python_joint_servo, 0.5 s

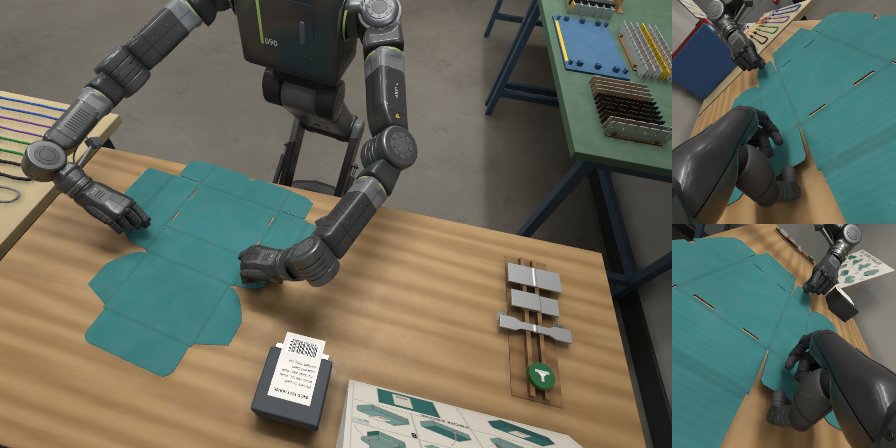R joints 65 25 -53 43 102 -81 -84, 581 -169 19, 0 17 -99, 0 99 17, 18, tips 18 23 108, 17 68 107, 6 43 74, -10 40 66, -22 39 60. L joints 64 25 -53 45 102 -80 -83, 580 168 19, 1 -17 -99, 0 99 -17, 18, tips 17 -23 108, 17 -68 108, 6 -43 74, -10 -41 66, -21 -39 60. Torso joints 320. Base. Camera 884 427 762, -55 -17 -82, -36 93 5
right.servo_j([1.132, 0.430, -0.924, 0.747, 1.783, -1.413, -1.469])
right.gripper.move(0.018)
right.move_thumb(0.018, 0.023, 0.108)
right.move_index(0.017, 0.068, 0.107)
right.move_middle(0.006, 0.043, 0.074)
right.move_ring(-0.010, 0.040, 0.066)
right.move_little(-0.022, 0.039, 0.060)
left.servo_j([1.122, 0.444, -0.928, 0.783, 1.785, -1.395, -1.448])
left.gripper.move(0.018)
left.move_thumb(0.017, -0.023, 0.108)
left.move_index(0.017, -0.068, 0.108)
left.move_middle(0.006, -0.043, 0.074)
left.move_ring(-0.010, -0.041, 0.066)
left.move_little(-0.021, -0.039, 0.060)
torso.move(0.320)
base.move(0.000, 0.000, 0.000)

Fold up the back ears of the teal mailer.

right.servo_j([1.162, 0.403, -0.930, 0.807, 1.774, -1.407, -1.373])
right.gripper.move(0.000)
right.move_thumb(0.017, 0.031, 0.104)
right.move_index(0.017, 0.068, 0.108)
right.move_middle(0.006, 0.044, 0.074)
left.servo_j([1.150, 0.416, -0.929, 0.847, 1.769, -1.388, -1.346])
left.gripper.move(0.011)
left.move_thumb(0.017, -0.029, 0.105)
left.move_index(0.017, -0.067, 0.108)
left.move_middle(0.006, -0.044, 0.074)
